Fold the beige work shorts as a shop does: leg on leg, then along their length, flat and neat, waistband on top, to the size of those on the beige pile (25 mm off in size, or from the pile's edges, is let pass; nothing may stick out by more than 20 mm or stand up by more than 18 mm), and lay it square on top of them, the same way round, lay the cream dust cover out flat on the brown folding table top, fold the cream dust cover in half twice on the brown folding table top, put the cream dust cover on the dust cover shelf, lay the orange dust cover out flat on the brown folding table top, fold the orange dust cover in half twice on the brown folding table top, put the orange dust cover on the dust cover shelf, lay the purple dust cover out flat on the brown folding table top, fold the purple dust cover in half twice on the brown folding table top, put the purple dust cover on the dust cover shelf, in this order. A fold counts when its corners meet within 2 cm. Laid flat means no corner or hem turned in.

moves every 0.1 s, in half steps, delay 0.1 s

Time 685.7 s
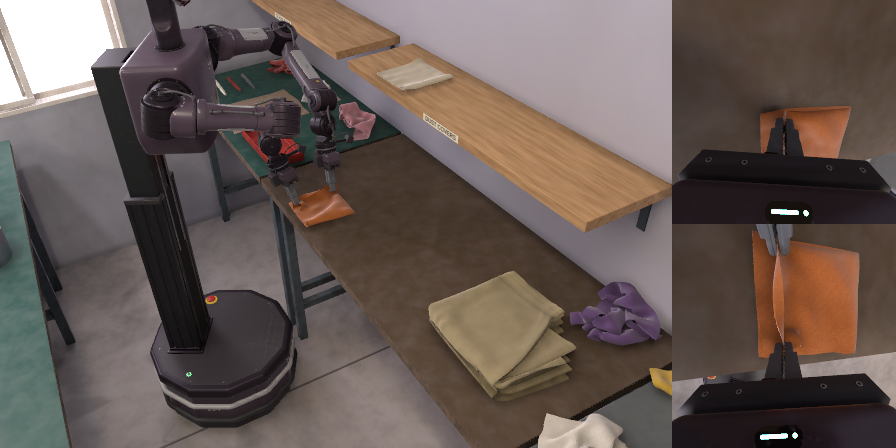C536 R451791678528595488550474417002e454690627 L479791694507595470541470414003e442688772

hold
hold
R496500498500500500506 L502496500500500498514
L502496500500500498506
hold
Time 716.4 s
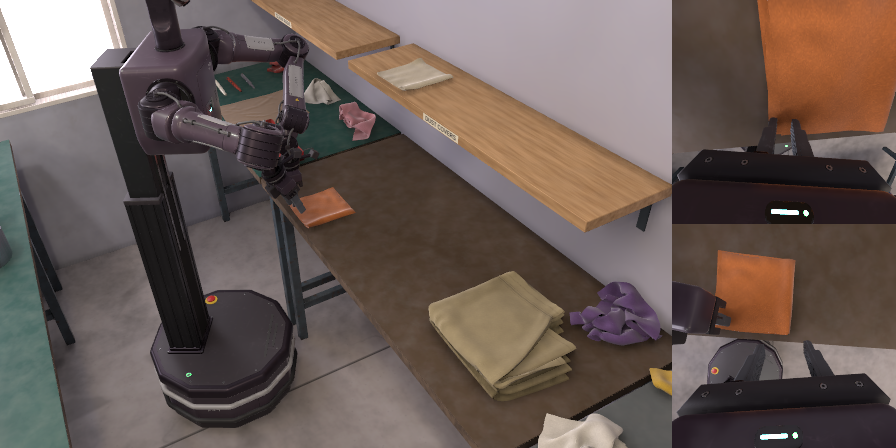C536 R455773647533593517559493419055e446676569 L449794682502600492532492406020e452694755

hold
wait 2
L498498500
L498496500
L498492498500500500504
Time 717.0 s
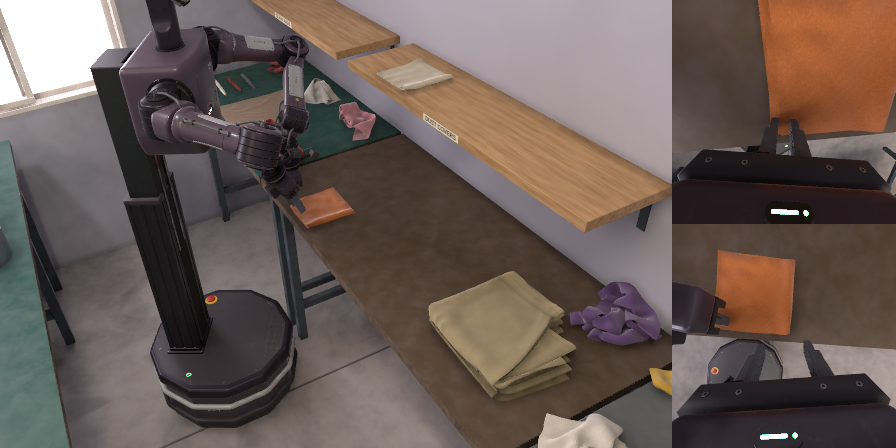C536 R455773647533593517559493419055e446676569 L449793682502600492532492406016e452694755

L498488498
L498490500
L500492500500500500506
L502490500
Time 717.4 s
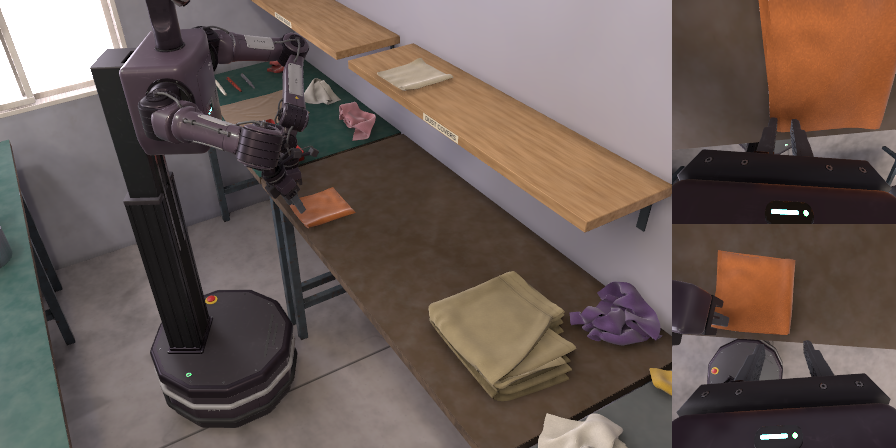C536 R455773647533593517559493419055e446676569 L449791682501600492532492406022e452693755

L502484502500500500512
L504476504
L506472504500500500515
L508474502502498500500e508480496
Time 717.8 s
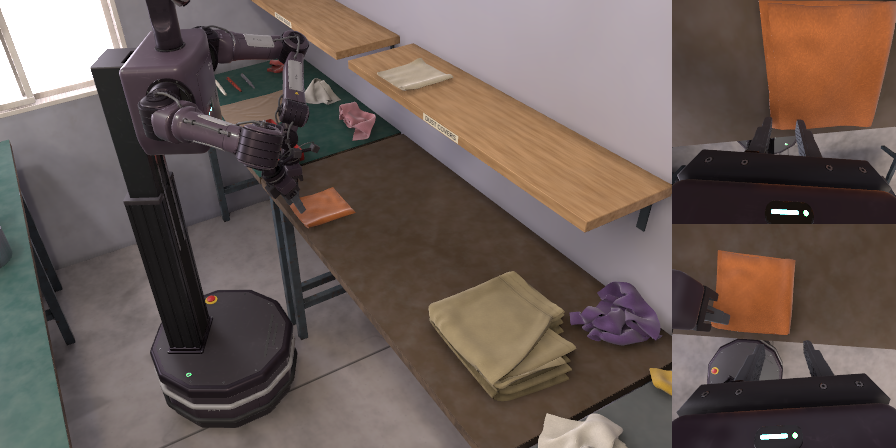C536 R455773647533593517559493419055e446676569 L450787682501600492532492406048e453691756

L512476499506496500517
L516480497508494502500
L518484495508492504507
L514488495508492502500
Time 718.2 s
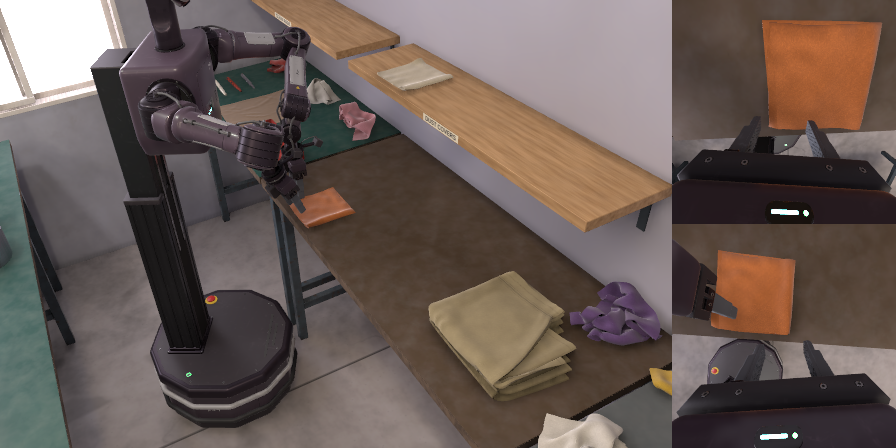C536 R455773647533593517559493419055e446676569 L454783682500600497537498407070e455688752

L508492498506494500500e513484477
hold
hold
L498500500
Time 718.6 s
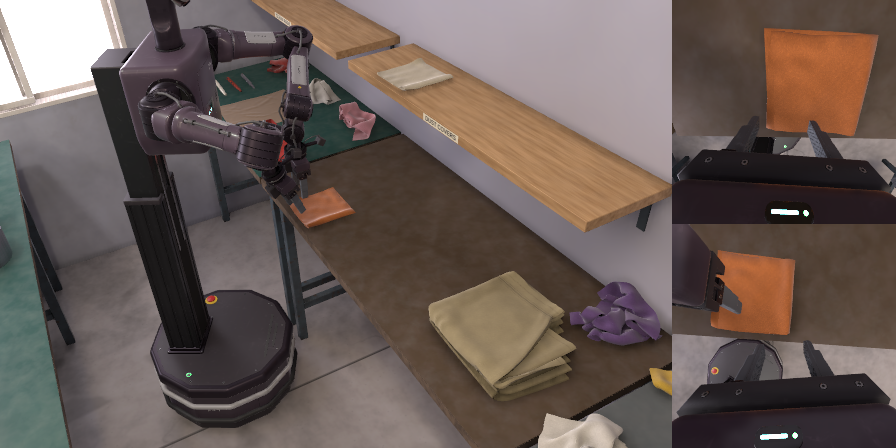C536 R455773647533593517559493419055e446676569 L455782681500600500539500408070e457686749

hold
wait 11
L508498502500500500504
L522498503500500500511
L534500502
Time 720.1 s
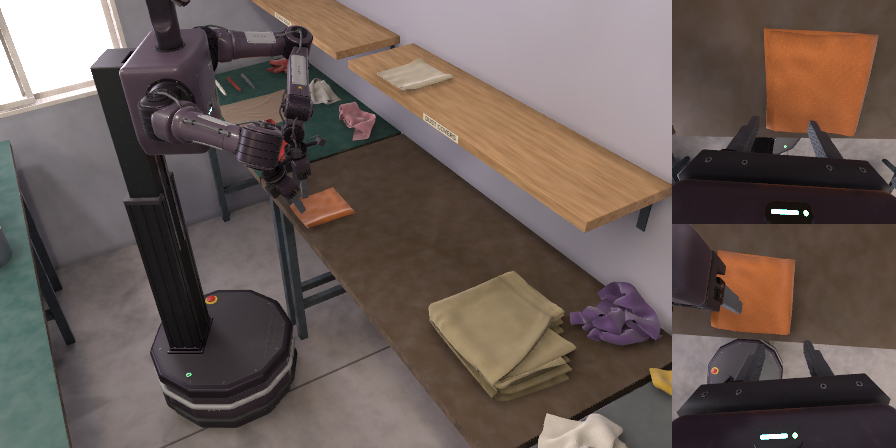C536 R455773647533593517559493419055e446676569 L456782681500600500539500408070e457685749

L542500504502500498513
L548500506
L548502506500500498507
L546502506500500498500
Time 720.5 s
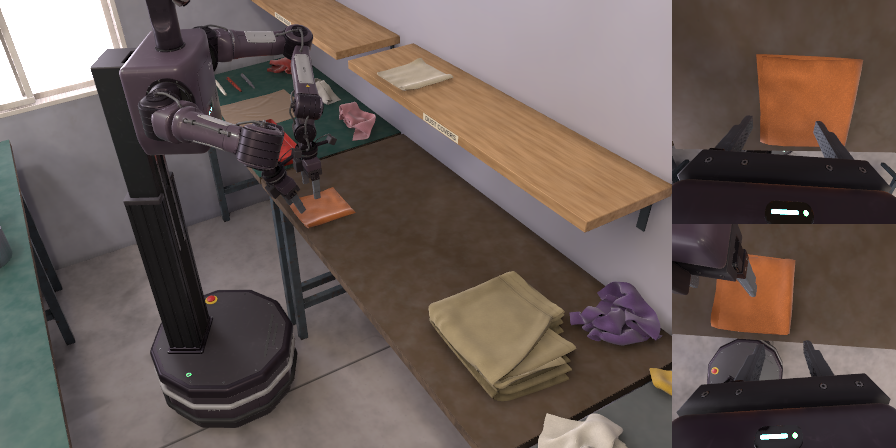C536 R455773647533593517559493419055e446676569 L467782682501600501539500408095e457684749

L546500506502500496506
L546502506
L546502508502500498500
L546504508502500496500
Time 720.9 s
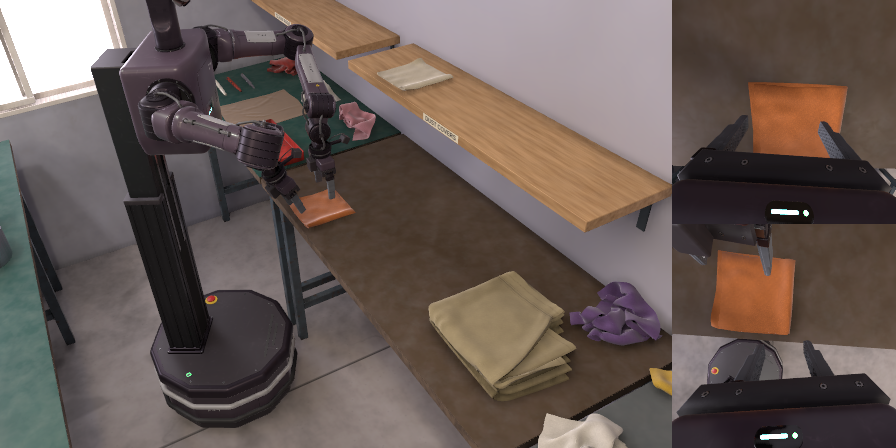C536 R455773647533593517559493419055e446676569 L477783684503600502539501408101e458684747

L546506508502498496509
L544508508502498496500e505496486
L544510508500498496500e505496486
L540518508
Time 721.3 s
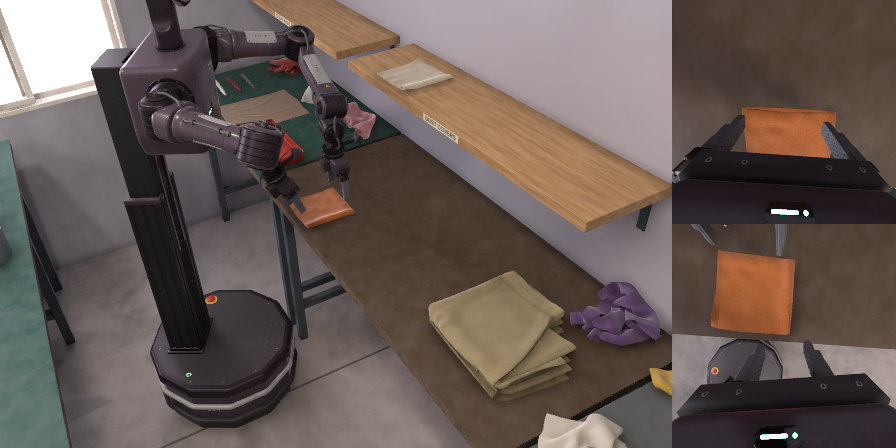C536 R455773647533593517559493419055e446676569 L488785685505600503540501408110e459683744

L532524506
L520522505502500498500
L508516504
L500508502
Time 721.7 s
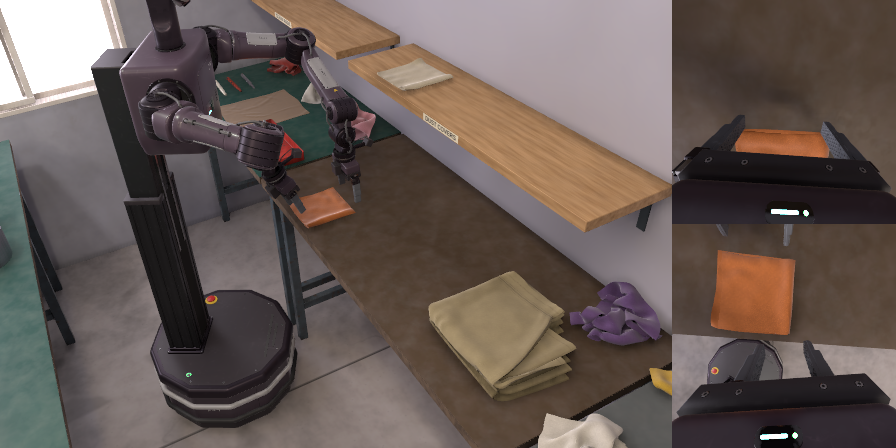C536 R455773647533593517559493419055e446676569 L495790686506600504540501409110e460686742

hold
hold
L498502500
L498506500
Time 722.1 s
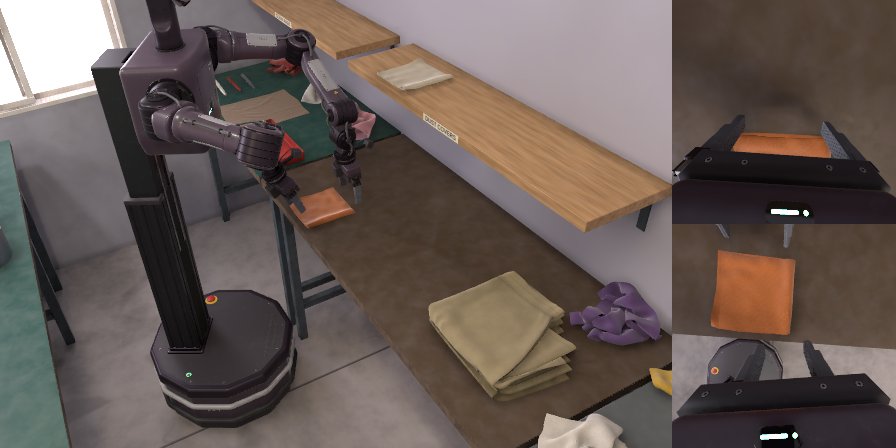C536 R455773647533593517559493419055e446676569 L495791687506600504540501409110e460686741

L496510498
L496512498
L496512500
L496512500
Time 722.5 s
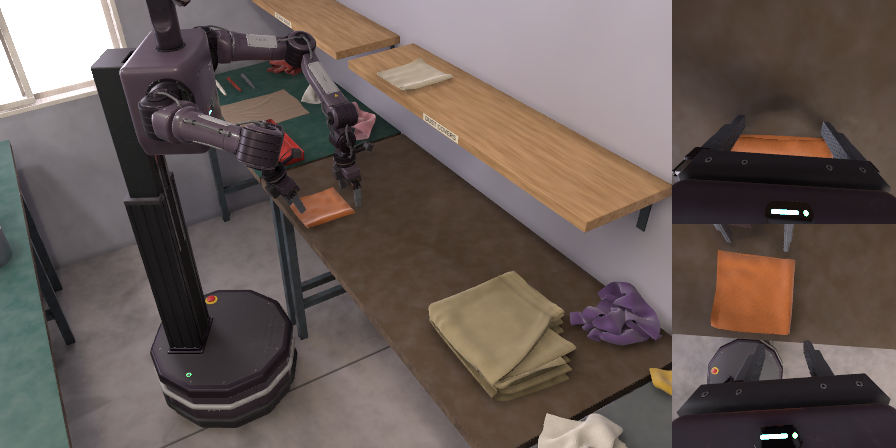C536 R455773647533593517559493419055e446676569 L494793686506600504540501409110e460687741

L496508500
L498504500
L494504498
L492504496
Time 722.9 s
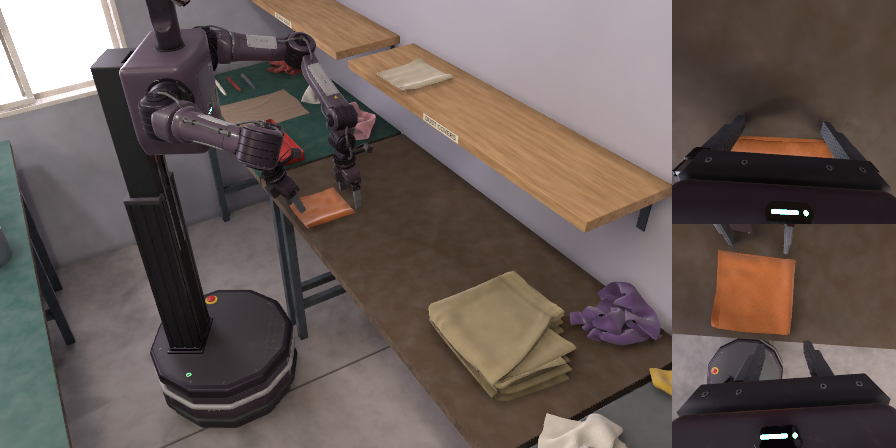C536 R455773647534593517559493419055e446676569 L494794686507600503541500409110e459688741

L486504495500500502500
L482504493
L478504491
L476504491
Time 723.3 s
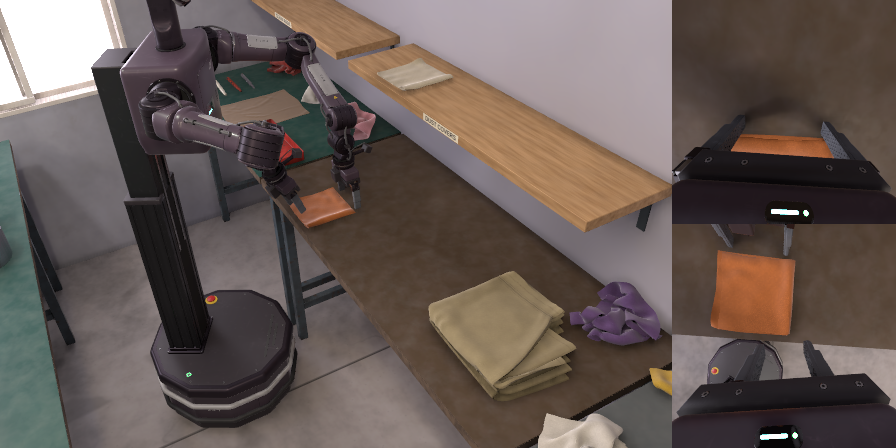C536 R455773647533593517559493419055e446676569 L493794685507600503541500409110e459688741

L476504491
L478504491
L478504491500500502500
L475504489
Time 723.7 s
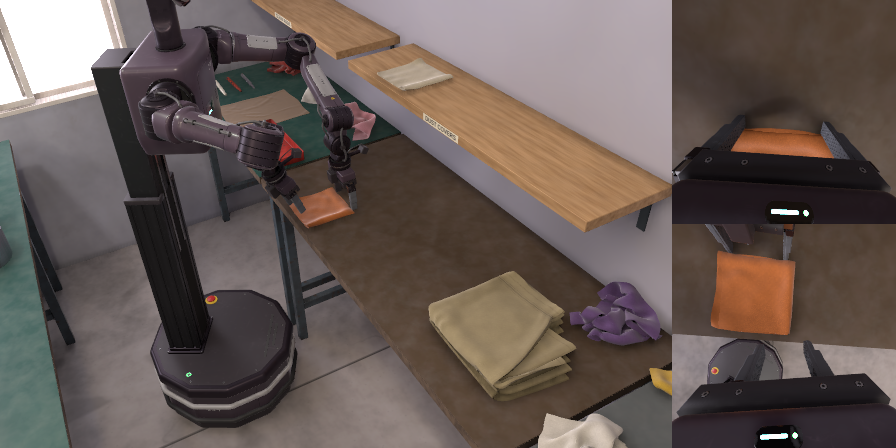C536 R455773647533593517559493419055e446676569 L490794684507600503542500409110e459689741

L475504489
L477504489
L475504489500500502500
L477504489
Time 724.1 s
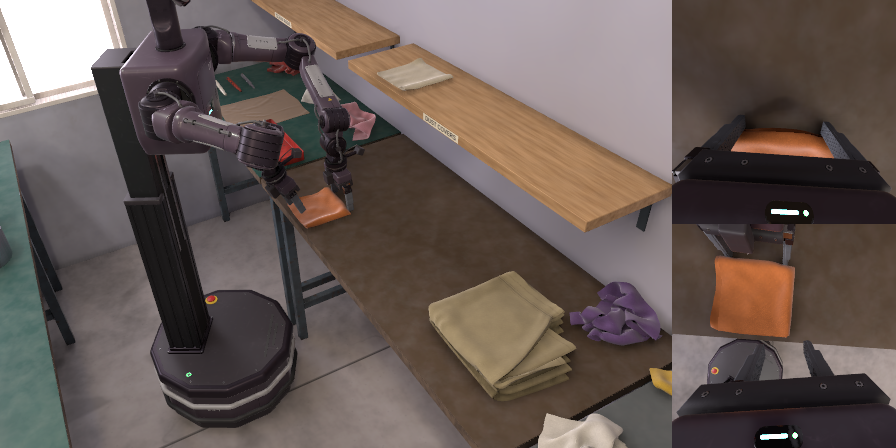C536 R455773647533593517559493419055e446676569 L487794683507600503542500409110e459689741

L477504489
L480504491500500502500
L480504491
L482504493
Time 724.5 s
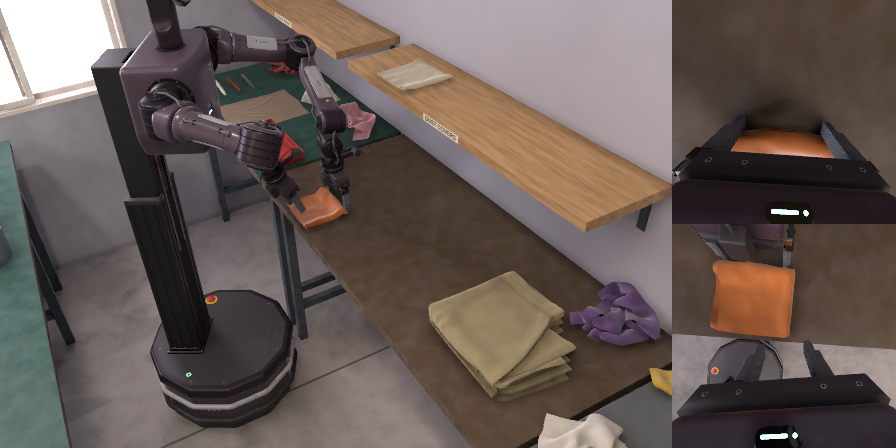C536 R455773647533593517559493419055e446676569 L485794681508600504543500410110e459690740

hold
L490504498500500502500
hold
hold
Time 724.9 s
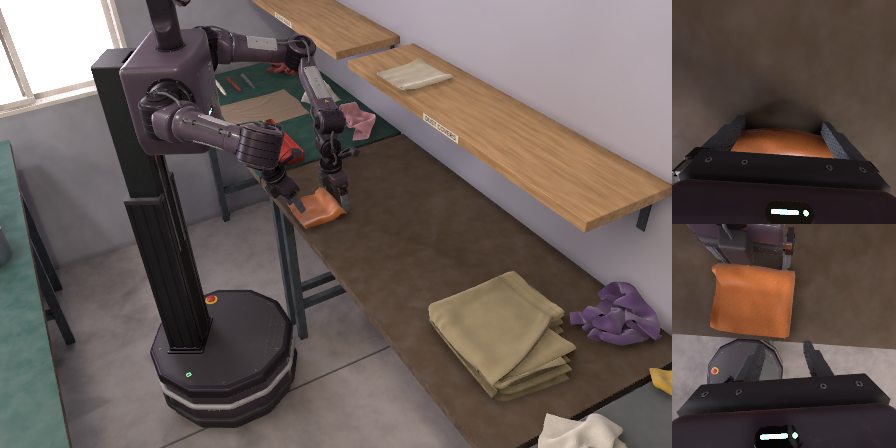C536 R455773647533593517559493419055e446676569 L484794681507600504543500410110e459690740

R500500510502502500500
R501500520504506498510
R503504530506510498500e515510523
R506506536508512498517e515512529
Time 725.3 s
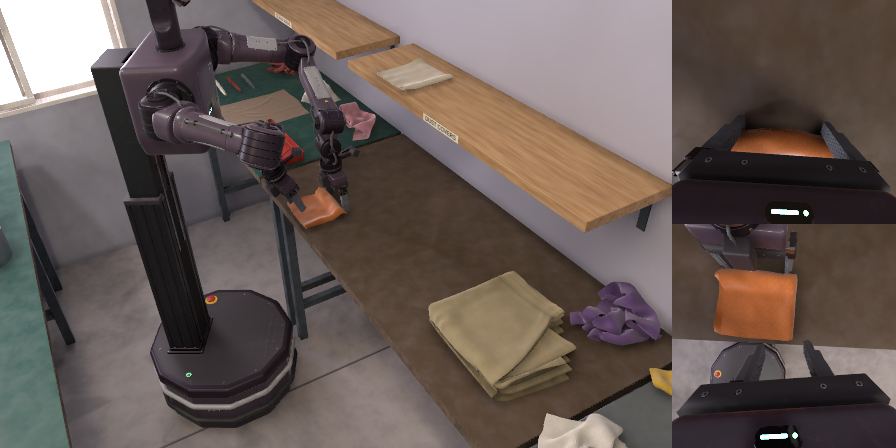C536 R455774651535592518555495417055e448677572 L484794681507600504543500410110e459690740

R506510540508512498500e518516533
R506512540508510498513
R504512540506510498500
R504516538504508498506
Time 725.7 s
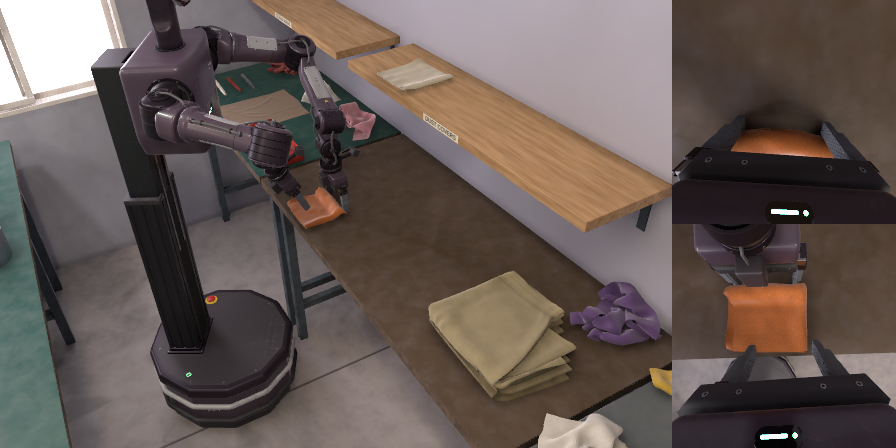C536 R457776660538590520548499412079e451682580 L484794681507600503543500410110e459690740

R504518536504506498500
R504520536
R504522534
R503526530e506516532
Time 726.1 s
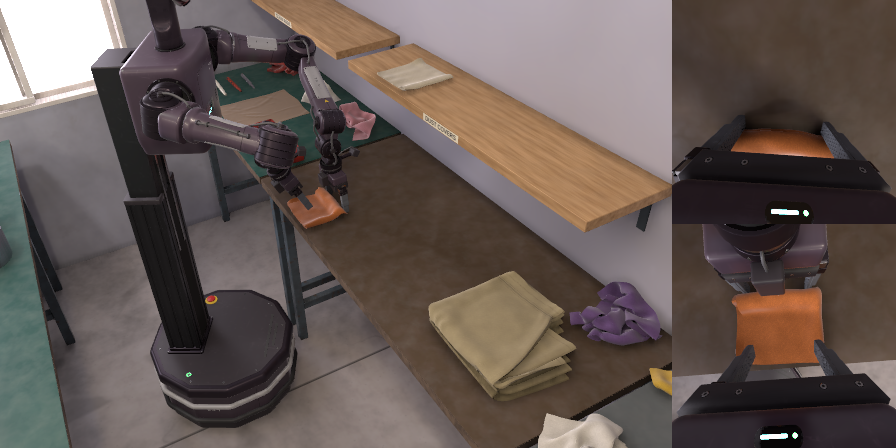C536 R458781668539590520545500411085e453688588 L484794681507600503543500410110e459690740

R503530526e505514530
R501530524
R499522516
R500514508
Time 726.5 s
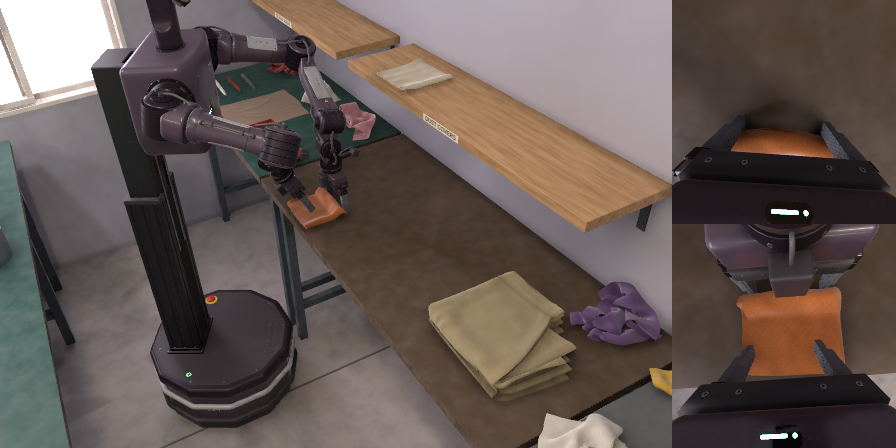C536 R459788673539590520545500411085e454691593 L484794681507600503543500410110e459690740

R498508504
R498506500
R498508498
R498510498
